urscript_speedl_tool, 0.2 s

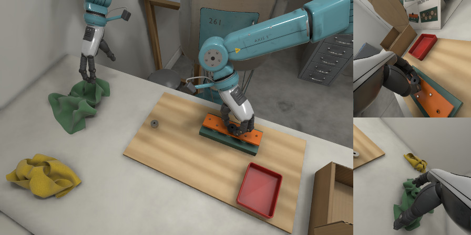R -272 463 524, 0 100 0, -44 0 -90, 96, tips 15 -12 123, 21 106 124, 4 106 125. L 137 510 310, 0 100 0, -72 0 70, 20, tips 14 -29 124, 21 -64 125, 4 -63 125. Base. Camera 592, -4 83 56, 100 5 0

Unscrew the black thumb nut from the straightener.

speedl(in_tool([0.000, 0.000, 0.000, 0.00, 0.00, 0.00]), a=5) # right
rq_move(0) # right
set_thumb([0.000, 0.000, 0.000]) # right
set_index([0.000, 0.000, 0.000]) # right
set_middle([0.000, 0.000, 0.000]) # right
speedl(in_tool([-0.003, 0.002, -0.001, 0.00, 0.01, -1.63]), a=5) # left
rq_move(242) # left
set_thumb([0.000, 0.000, 0.000]) # left
set_index([0.000, 0.000, 0.000]) # left
set_middle([0.000, 0.000, 0.000]) # left
set_base([0.000, 0.000, 0.00])
